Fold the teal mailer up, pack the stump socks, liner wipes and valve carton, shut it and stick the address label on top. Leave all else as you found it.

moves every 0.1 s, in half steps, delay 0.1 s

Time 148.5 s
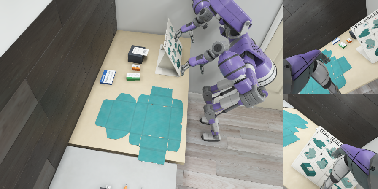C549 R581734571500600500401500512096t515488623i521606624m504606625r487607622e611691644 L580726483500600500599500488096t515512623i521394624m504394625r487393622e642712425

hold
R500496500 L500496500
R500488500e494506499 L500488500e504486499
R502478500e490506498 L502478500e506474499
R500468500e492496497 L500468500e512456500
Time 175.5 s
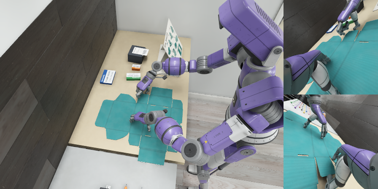C549 R507781485487599489427483434032t513514608i516578608m506544574r490540566e601726499 L506784430498600501576502436096t513511623i521394624m502395625r487393622e560715351

R490468453 Lt503496501m503501502
R490478445t508504498 Lt504496502
R489490437t507504498 Lm504501502
R488504431t507503499 Lt505496501
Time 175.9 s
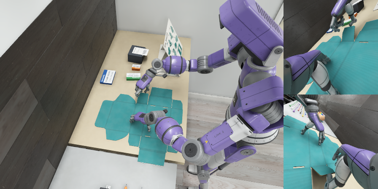C549 R506772477487599489427483434028t516517606i516578608m506544574r490540566e600726498 L506784430497600501577503436096t513511623i521394624m502395626r487393622e560715351

R489526435 Lt505497501m505500501
R490540441t501496501 Lt505498500
R492542451t500494502
R490530455t499496501
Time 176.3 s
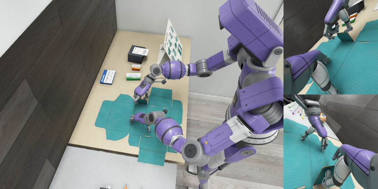C549 R504776464488599488427483434027t521519606i516578608m506544574r490540566e598729491 L506784430497600501577503436096t515511623i521394624m504395626r487393622e560715350

R492538467t498496501
R494538479t497497500 Lt504498501m503500500
R496534487t496498500 Lm503500500
R497526492
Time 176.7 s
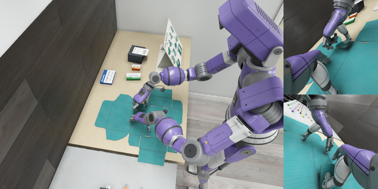C549 R503784457487598488427483434031t519515607i516578608m506544574r490540566e597730486 L506784430498600501577503436096t514511622i521394624m505394625r487393622e560715351

R498514498t497500500 Lt505497501
R501502504 Lm501500501
R503470520
R508434535t499500499 L506512501
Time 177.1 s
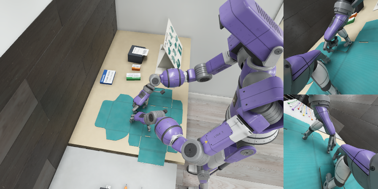C549 R503784457487599488427483434031t515515607i516578608m506544574r490540566e597730487 L506784430498600501576502435096t515511623i521394624m506393625r487393622e560715351

R524422545 L506496501t505497501m500500501
R544436543t500501500e546504541 L514482500
R567460537t501500500 L545480492t501500500m499501500
R585482532t501500500 L580490482t497503500e529508454
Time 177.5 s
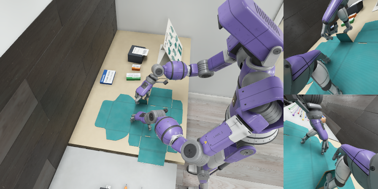C549 R510769466486598488427482435030t515516607i516578608m506544574r490540566e608730497 L508782430499600500576501435096t519508623i521394624m506393626r487393622e561715347

R592498529 L596500479t496504500m499500500e536512453
R592502529 L594500482m499500500e539514457
R592502529 L597502483e542516460
R590502527 L595500484e543514464
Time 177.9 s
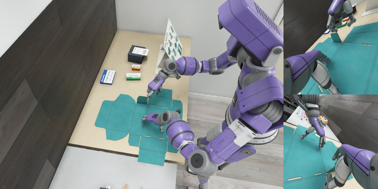C549 R530768473486598488427482435030t516516607i516578608m506544574r490540566e627731504 L529781426499600500576501435096t516512623i521394624m504393626r487393622e570718337

R592502529 L594500482e545512466
R592506529 L586506483e542512472
R586520526 L551526491
R573542522 L518542497
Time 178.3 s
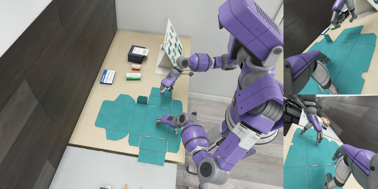C549 R550768479486598488427482434030t516516607i516578608m506544574r490540566e647726509 L548782422499600500576501435096t516512623i521394624m504394626r487393622e578721332

R543568515 L502530500
R515580505 L502518498
R502552500
R498518500
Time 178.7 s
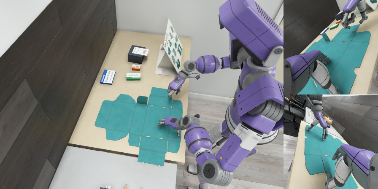C549 R558781481487598488427482434030t516516607i516578608m506544574r490540566e652726507 L548784422498600501576503435096t515513623i521394624m504395625r487393622e579722332

Lm501498501
R500500500 Lt500498501
Lm501497501
R496518490
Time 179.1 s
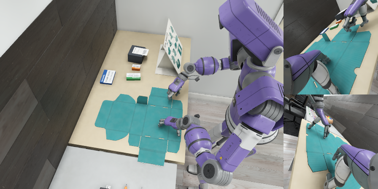C549 R558783481487598488427482434030t516516607i516578608m506544574r490540566e652726506 L548784422498600501576503436096t515513623i521394624m504395625r487393622e579722332

R496536478
R496532474e495518472 Lm501497501
R494512477 Lt500498501
R497508480 Lm501496501
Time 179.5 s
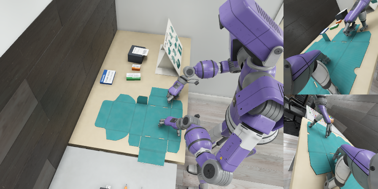C549 R557787477487598489427483434030t515516607i516578608m506544574r490540566e651729502 L548784422497600501576503436096t515513623i521394624m504394625r487393622e580722332

R497508484
R497500484t503501500 Lt500498501
R497490484
R495478483t505502499 Lm502496500
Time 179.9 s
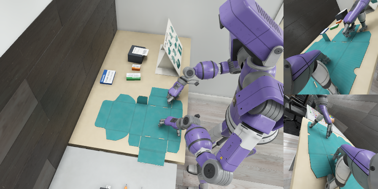C549 R557786475487599489427483434032t513514608i516578608m506544574r490540566e651729502 L548784422497600501577503436096t513513623i521394624m503394625r487393622e580722332

R494466479498502500500t506503498 Lt502497501
R493460471t506504498 Lt504497501
R493458463t506505498
R492464457t506505498 Lt507496502m503500501
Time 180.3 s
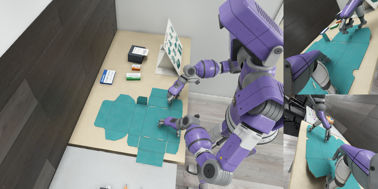C549 R556778472487599490427483434032t514514607i516578608m506544574r490540566e651729502 L548785422497600501577503436096t511513622i521394624m503390625r487393622e579722332

R491474451t506505498 Lt508496502m503501501
R488484445 Lm503503502
R489496437 Lt509496502m503504502
R488516433 Lt510495502m503505502
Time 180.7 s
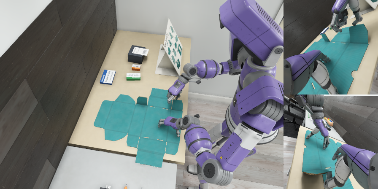C549 R555771464487599489427483434026t517520605i516578608m506544574r490540566e649730500 L548785422497600501576502435096t511513622i521394624m504389625r487393622e579721332

R489534437t502497501e493526448 Lm503506502
R491548447t500493503e495524448 Lt510496502m502507502
R488536455t499494502 Lm501508502
R492534465t498496501 Lt509495502m501509502
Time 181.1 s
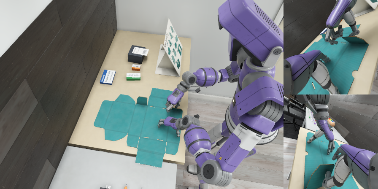C549 R552778450488599489426483435029t520517606i516578608m506544574r490540566e646736489 L548785422497600501576503435096t515513623i521394624m505390625r487393622e579722332

R495538472t498497500 Lt508494502
R497534484t498498500 Lm500510502
R499528492t498499500
R500518498 Lm500511502
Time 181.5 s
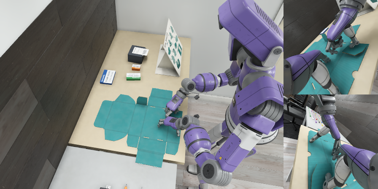C549 R552785446487598488426483435031t517515607i516578608m506544574r490540566e645737486 L548785422498600501576502435096t517513623i521394624m505390625r487393622e579722332

R500506502t499501499i500498500
R505478517t500507499i501493500 Lt506493502m501512502
R513442540t501512499i502488500 L506514499m501513502
R515426562t501512500i501490500e519478550 L506500499t505492502
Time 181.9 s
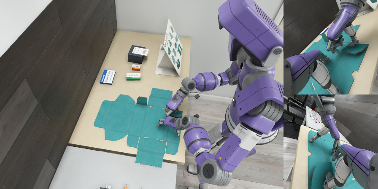C549 R553779450487599489426483435021t517522606i517571608m506544574r490540566e647736489 L548784422498600501576502435096t517513623i521394624m504391625r487393622e579722332

R513432575t500500499i500499500m500500499e514474556 L504484499t504492502m500513502
R507456586t500501499i500498498m500500497r500500498e509470561 L468480504
R498480596t499493500i500499500m500499500r499500500e502468560 L426488507t496503499m499495499
R493492601t500500501i500497501m500500501e499468555 L406494508t494506499m499491499
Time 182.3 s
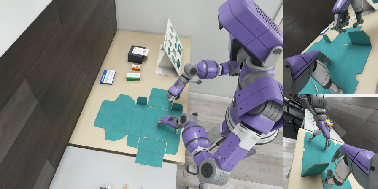C549 R555769468487598488426482435015t517524606i517566607m506543573r490540565e649730502 L541781423499600500576501435093t520506625i521394624m504402626r487393622e575719334

R492498605t500503501r500500501e497468551 L404498509t495506499
R491502603t501504500i500499500e493470544 L438516507m500496499
R491502603t500503500e490474536 L478536502
R493512603t501503498i501496498m500500499r500500499e487480529 L500534498
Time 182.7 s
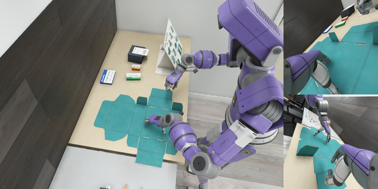C549 R552768491487598488426482435013t517527607i517565608m506544574r490540566e648723512 L527784424499600500576501435096t515512623i521394624m504394625r487393622e569718338

R496528592t500500499i500499500m500500501r500499500
R494556562t500501500i500499500m500500501r500499500 L504516497
R495584529i500502501r500500501 Lm501499501
R499566506 Lm501498502
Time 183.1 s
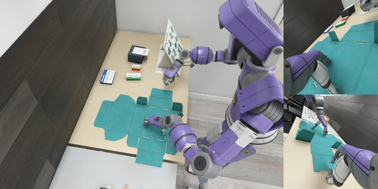C549 R552780505487598488426482435010t517528606i518564608m506543575r490540566e644724513 L527784424498600501576502435096t515513623i521394624m504395624r487393622e569718338

R500528500i500501500 L506516497
hold
hold
R497522484500502500500 Lm501497501
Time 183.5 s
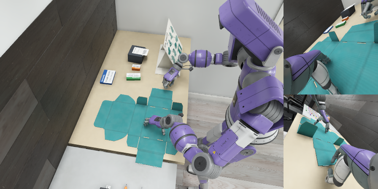C549 R552783505487598488426482435010t517529606i518565608m506544575r490540567e643725512 L527784424497600502576503436096t515513623i521394624m504395625r487393622e570718338

R497540470500504500500 Lt500498501
R495530468500504500500
R494510475 Lm501496501
R497506480 Lm501496500
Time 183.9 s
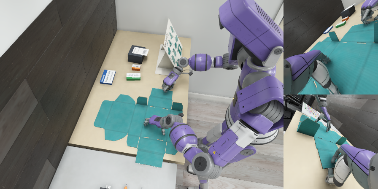C549 R551788500486598489425483436011t515528606i518565608m506544575r490540567e643727508 L527784424497600502576503436096t515512623i521394624m504395626r487393622e570718338

R496504478
R495498481t504501500 Lt502498501
R495486483t505502500 Lt504498501
R495472485
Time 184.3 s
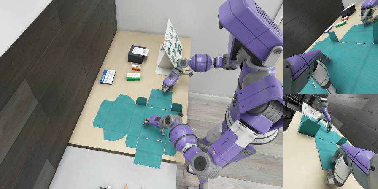C549 R551787498487599489425483436013t515526608i518565608m506544575r490540567e643727508 L526785424498600501576503436096t510512622i521394624m503391625r487393622e569718338

R494464479t505504498 Lt507498501m502501501
R493460469t505505497 Lt508498501
R491460461 Lt509498501m503503501
R490464455t505506496 Lm503504501
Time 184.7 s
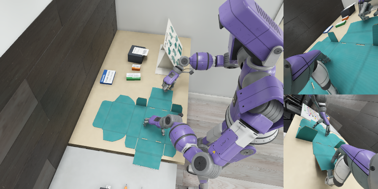C549 R550778494486598489425483436013t517526608i518565608m506544575r490540567e645726510 L526785424498600501576502436096t513514622i521394624m503389625r487393622e569718338

R490472453t504507497 Lt507496502m503506502
R489482447t504507497 Lt507496502m503506502
R488492441 Lm503507502
R488510445t503504502 Lm503508502
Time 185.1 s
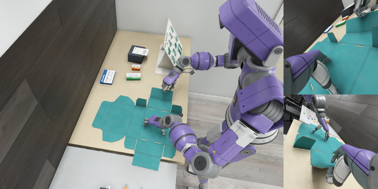C549 R548772484486598489425482436007t519532600i518565608m506544575r490540567e644727508 L526785424498600501577502436096t515513623i521394624m503389625r487393622e569718338

R491526459t500500505i500497500 Lt507496502m504509502
R494526479t497498508i500495500 Lm503510502
Rt497495503 Lm503510502
Rt498495501i501495500 Lt506495502m503511502
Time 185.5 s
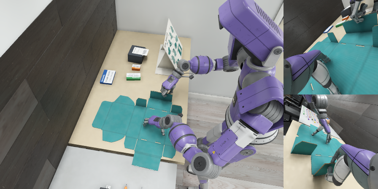C549 R546774478486598488425482436005t518532606i518561608m506543572r490540567e643729505 L526785424498600501576502436096t516514623i521394624m504390625r487393622e569718338

R502510500i501495500 Lt506494502
Ri501495500 Lm502511502
Ri500495500
Rt500501500i500499499 Lt505494502m501510503
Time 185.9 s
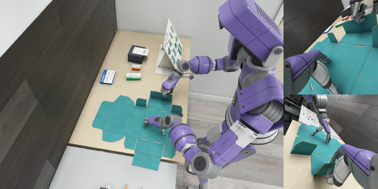C549 R546774478486598488425482437007t518528606i519556608m507543572r490540567e643729505 L526784424498600501576502435096t516513623i521394624m505394625r487393622e569718338

Rt500503499i500498498m500500501r500500498
Rt500506498i501495496m500500499r500500497
Rt501509497i502492495m500500497r500500497
Rm500500497r500500497 Lt503495502m500506502
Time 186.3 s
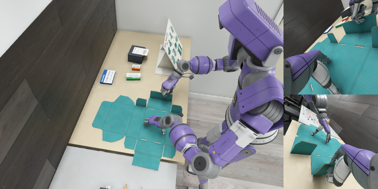C549 R546775479486598488425482437000t518534605i519554607m507544569r490540564e643729505 L526784424497600502576503435096t517512623i521394624m505396626r487393622e569718338

Rt501507498i502491496m500500497r500500497
Ri501491496m500500497r500500497 Lm500505501
R502502498502500498500t501506498m500500497r500500497 Lt502495501
R501480492508500497500t502506498i498492496m500500497r500501497e497502496 Lm500504501
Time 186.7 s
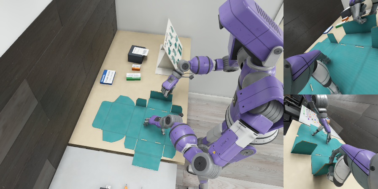C549 R547775478487598489425483436000t517536604i523552607m507544565r490540560e642729505 L527784424497600502576503435096t516512623i521394624m505395626r487393622e569718338

R497454484514500498500m500501498r500501497e492502499
R495444468518500497500t503507497i499491495e479504498
R490446453520500497500 Lt502495502m500503502
R486456442517500495500t505508496i501490493m500500499r500501499
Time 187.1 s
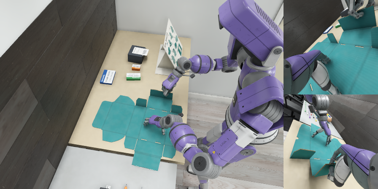C549 R546764472489599501425493434000t514536605i519552609m507545563r490541557e638730504 L527784424498600502576503435096t516511623i521394624m504395625r487393622e569718338

R484466432517502495500
R483480426518502497500 Lt501495501m501502501
R483492424516500497500r500501499 Lt501496501
R484506422516500497500 Lm500501501
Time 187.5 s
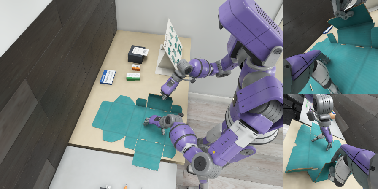C549 R542759457492599515424504435000t513536604i519553609m507545562r490542556e626734496 L527784424498600502576503435096t516511623i521394624m504395626r487393622e569718338

R485520425514500498500
R486530431511500496500t508507498 Lm500501501
R488534441511500496500t506505499i502490493 Lt501496501
R494526465t502501501i501496498 Lm500500501
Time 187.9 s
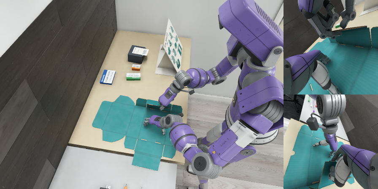C549 R539763443495597525425513436000t513537603i518555611m507545562r490543556e617737485 L527784424498600502576503435096t516511623i521394624m504395626r487393622e570718338

Rt500499501i500499499
R502508500t500498501i500500499
Rt501496502i500500499 Lm501500500
Rt501495502i500501498 Lt501496501
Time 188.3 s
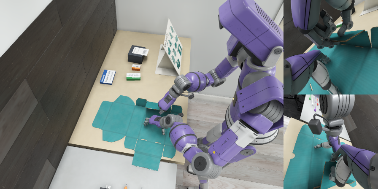C549 R539764442495596526425513436000t511536602i518557611m507545562r490543556e617738483 L527784424498600502576503435096t516511623i521394624m504395625r487393622e570718338

Rt502493503i500505498m500500502r500499502 Lm501499500
Rt505492503i500507497m500499506r500499505
Rt507492504i500506497m500498507r500497506
Rt507494503i500503497m500499507r500498506 Lt500496500
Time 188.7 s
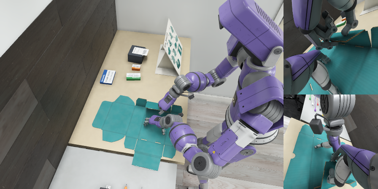C549 R539765442495597526425513436011t515528605i518564609m507543568r490541560e618738483 L527784424498600501576502435096t516511623i521394624m504394625r487393622e569718338

Rt503502502i500499499m500500507r500499506 Lt500497500m500499501
Ri500497500
Rt501504501
Rt501501500i500497498
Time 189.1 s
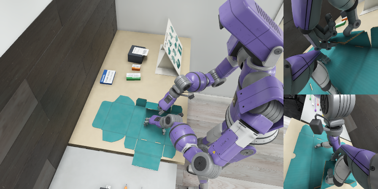C549 R540764442495596526425513435011t517528606i518565609m507543575r490540566e617738483 L527784424498600501576502435096t515511623i521394624m504394625r487393622e569718338

Rt501505498i501493496m500500498r500500498
Rt502509497i502490495m500500497r500500497 Lm501499502
R496498503t502510497i502489495m500500497r500500497
R495468505496504503500m500500497r500500497
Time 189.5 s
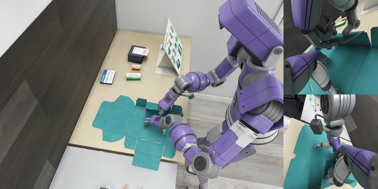C549 R539764442495596526425513435007t516531604i518562608m507543572r490540563e617738483 L527784424498600501576503435096t515511623i521394624m504394626r487393622e570718338

R493440509492508503500m500500497r500500497e489500494 L504512497
R491444518484512503500t502507499i501493497m500500497r500500497 L504482497
R486458527478518504500t501504499i500496498m500500497r500500497 L502444498m500498500
R484472535474522504500t501502501i500498500m500500497r500501497 L500418498500504498500t500501500m500500499
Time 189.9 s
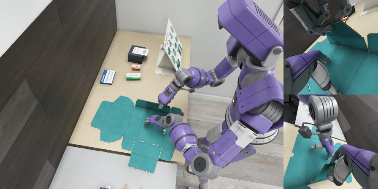C549 R538753445495599516419505442000t518537604i519556606m507543568r490540560e616738484 L527779424499600501576501436096t515508623i521394624m505393627r487393622e568716337

R483484542474524504500m500500497 L503412491502508500500t500504500e479458471
R485488543474524504500t500500501i500500501m500501498r500501499 L504418477505512503500m500501499e486450456
R484490539478520504500m500501500r500501501 L504426463505518505500t500502500
R490494524486512502500m500500502r500500502 L504434451507520505500
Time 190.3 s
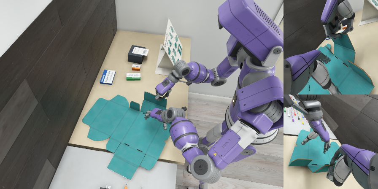C549 R534750454493600498410493456000t517536606i519556607m507544565r490542558e621738485 L528760419496600504570505429096t515512623i521394624m504394625r487393622e566706327

Ri500500501m500500503r500500503 L503446447507516505500
Rm500499503r500499503 L502466463505510503500
Rm500500503r500499503
Ri500499499m500500503 L500502500
